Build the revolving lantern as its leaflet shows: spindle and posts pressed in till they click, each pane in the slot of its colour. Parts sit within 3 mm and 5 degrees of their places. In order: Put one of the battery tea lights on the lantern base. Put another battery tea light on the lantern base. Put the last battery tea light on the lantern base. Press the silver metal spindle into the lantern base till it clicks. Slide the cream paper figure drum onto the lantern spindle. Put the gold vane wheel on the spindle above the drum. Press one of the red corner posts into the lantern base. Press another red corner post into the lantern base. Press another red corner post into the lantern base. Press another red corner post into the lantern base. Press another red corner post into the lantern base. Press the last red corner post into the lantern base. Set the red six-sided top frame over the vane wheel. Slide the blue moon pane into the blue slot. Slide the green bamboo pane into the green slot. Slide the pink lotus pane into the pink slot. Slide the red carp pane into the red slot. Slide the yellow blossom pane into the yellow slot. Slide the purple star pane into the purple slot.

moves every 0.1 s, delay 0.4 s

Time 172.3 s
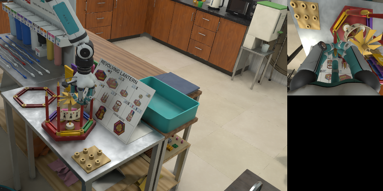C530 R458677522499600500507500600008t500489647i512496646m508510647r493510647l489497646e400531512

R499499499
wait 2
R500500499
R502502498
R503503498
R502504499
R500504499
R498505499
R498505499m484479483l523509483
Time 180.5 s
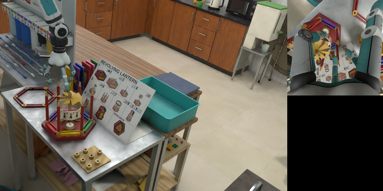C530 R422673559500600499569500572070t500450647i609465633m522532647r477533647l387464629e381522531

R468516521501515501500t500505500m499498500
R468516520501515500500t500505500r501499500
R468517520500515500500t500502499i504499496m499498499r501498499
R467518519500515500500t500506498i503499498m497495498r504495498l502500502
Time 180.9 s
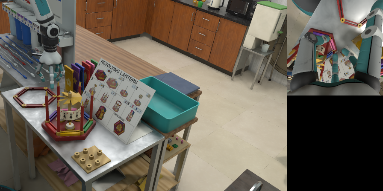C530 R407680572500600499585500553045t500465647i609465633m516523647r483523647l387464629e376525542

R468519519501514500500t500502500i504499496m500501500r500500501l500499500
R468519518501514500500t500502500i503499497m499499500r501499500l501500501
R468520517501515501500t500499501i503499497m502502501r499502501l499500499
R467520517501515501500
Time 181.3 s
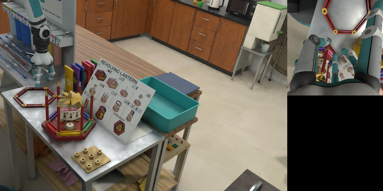C530 R393687581500600499594500533038t500471646i609465633m515521646r484521646l387464629e372530553

R468521517501515500500
R468521517500515500500r499501500
R470521516501514500500
R472519514501513501500
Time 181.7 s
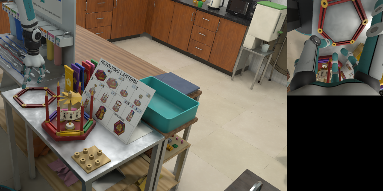C530 R380696590500600500599500512036t500473646i612464630m515521646r485520646l388464629e365537564

R476516512501511501500
R480514510500509500500
R484512507500508500500
R489508505501506500500
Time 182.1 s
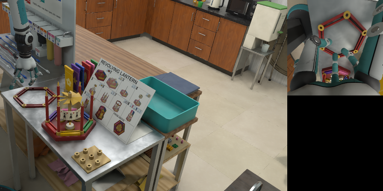C530 R368704597500600499600500492037t500473646i613463629m516521646r484521646l387463629e359544571

R494504503501503500500
R497502501
R498501499500501501500
hold
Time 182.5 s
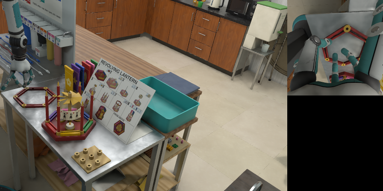C530 R359712603500600499597500477037t500473646i613463629m516521646r484522646l387463629e353551577

R500499499
hold
hold
hold
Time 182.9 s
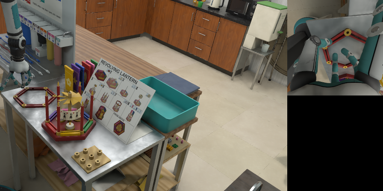C530 R357713604499600500597500474038t500473646i613463629m516521646r484522646l387463629e352552578

hold
hold
R501499498
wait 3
R500504499
R501509499501501499500
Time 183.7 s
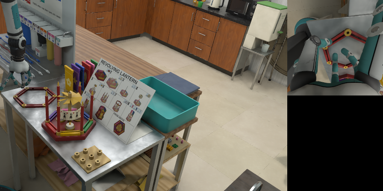C530 R357713604499600500597501474038t500473646i613463629m516521646r484522646l387463629e353552577

R501516499
R500521499
R500521499
R500517499t500502500m499499500r501499500
R501512499t500505500m497497500r503496500
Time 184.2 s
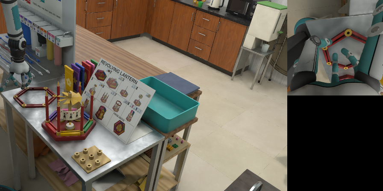C530 R358716604500600500596500474038t500473646i613463629m516521646r484522646l387463629e353555579

R500507499
R500502499t500505500m497496500r503496500
Rt500505500m497496500r503496500
Rt500505500m497496500r503496500
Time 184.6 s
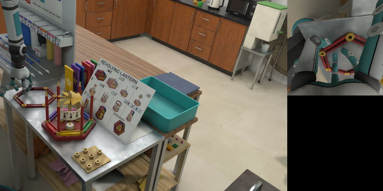C530 R358724604500600500596500473037t500473647i613463629m516521646r484522646l387463629e353561582

Rt500505500m497496500r503496500
Rt500500499m497496500r500499500
Rt500510494i498501502m495493495r505493495l502501502
Rt500519488i494502505m491486490r510486490l505501504
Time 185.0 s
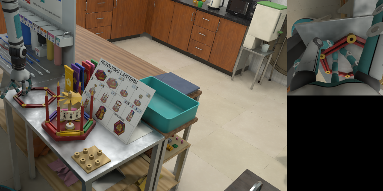C530 R358726604500600500596500474024t500480647i613463629m512517647r488516647l387463629e353563582

R500495499t500526483m488482486r513481486l506502505
R500489499i494502505m490482487r510482487l506502505
R501479498i494502505l506502505
R501470498i494502505m492481487r508481488l506502505
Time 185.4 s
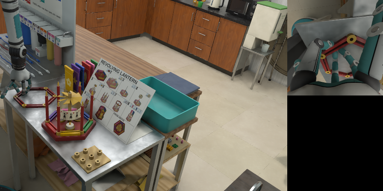C530 R358726604500600500596500474019t500482646i612464630m509514646r490514646l388464630e353563582

R502459496i494502504r507481488l506502504
R504452494i494502504m493481488l506502504
R507448492i493502504m493480488r507480488l507502504
R509447489499501499500i493502504l507502504
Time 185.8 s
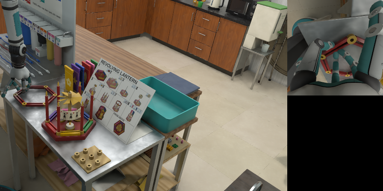C530 R358721604500600501596500474016t500484645i605466635m507515645r493514645l394466635e353559581

R512449484i493502504m494480487r506480488l507502504
R516451480i494502503l506502503
R520454476499501499500
R524458474
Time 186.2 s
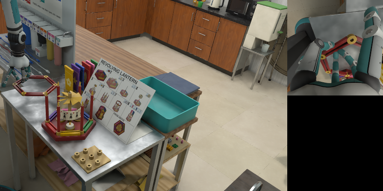C530 R360699601500600501596500473016t500483645i597469641m507514645r493514645l403469641e353537568

R527463471
R531467469m495479488r505479488l501500501
R535472467500501499500
R538478467
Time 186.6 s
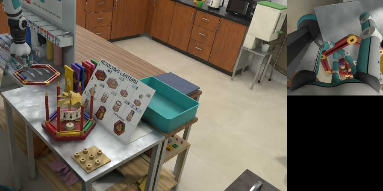C530 R367679593501600500596499472016t500483645i590471645m507514645r492514645l410471644e354521551

R540485466499500499500
R543491466499499498500
R544497466m496479488r504479488
R544501466
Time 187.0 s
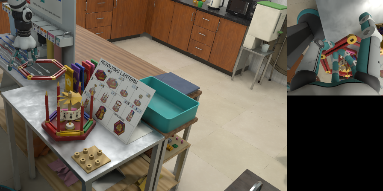C530 R380666579502600501596499471016t500483646i590471645m508514645r492514645l410471645e357513535

R541503467499499499500
R538504469
R533504473m497479488r503479488
R528504478500500498500
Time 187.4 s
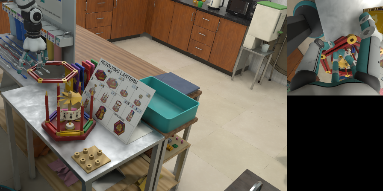C530 R397663564503600500596498472016t500483646i590471645m508514645r492514645l411471645e363512527

R522505482
R516505486
R509508491m498479488r502479489
R504512496
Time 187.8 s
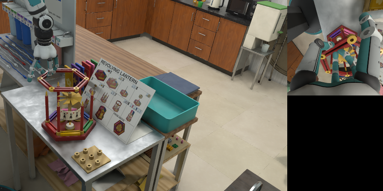C530 R412665552503600500596497473016t500483646i590471645m508514645r492514645l411471645e370513523

R501511499
R500506499
R499502499m499479489r501479489
R499501499500500499500
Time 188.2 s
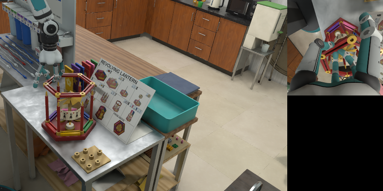C530 R418668547504600500596497473016t500483646i590471645m508514645r492514645l411471645e375516523

hold
hold
Rm500478489r500479489
R500499498
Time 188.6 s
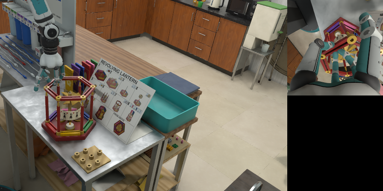C530 R418671547504600500596496473016t500483646i590471645m508514645r492514645l411471645e377517524

hold
R500501499500500501500
R499502500499500501500
R499504500499500501500
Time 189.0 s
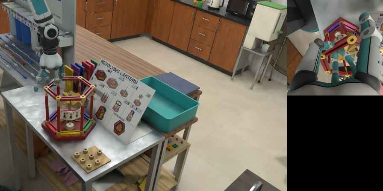C530 R418671547504600500596496473016t500483646i590471645m508513645r492513645l411471645e377517524

R499506500m501478489r499478490
R500508499
R500509499500500500500
R500510499
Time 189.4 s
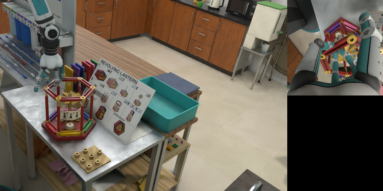C530 R418672547503600499596497473016t500483646i590471645m508513645r492513645l411471645e378518525

R499510499
R499508499
R500504499m502479489r498479489
hold
